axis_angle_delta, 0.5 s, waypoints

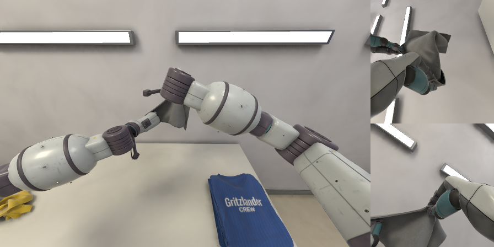R 770 48 1362, 70 1 -71, 71 1 70, 0, tips 21 46 154, 29 64 155, 3 60 154. L 766 195 1210, 90 31 -30, -40 84 -35, 0, tips 21 -48 154, 30 -64 155, 7 -61 154. Base. Head 0 30. Camera 172 0 1524, 87 0 -50, 0 -100 0

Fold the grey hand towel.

right position: -0.5 -0.7 -2.7; rotation: 0.00 0.00 1.00 5.1; thumb: 0.5 3.8 -1.7; index: 0.0 -2.6 -1.2; middle: 0.3 -1.1 -0.7
left position: -0.4 3.1 4.5; rotation: -0.83 0.53 -0.20 18.4; thumb: 0.5 -3.8 -1.8; index: -0.2 2.8 -1.3; middle: 0.0 1.1 -0.6
base: 0.0 0.0 0.0
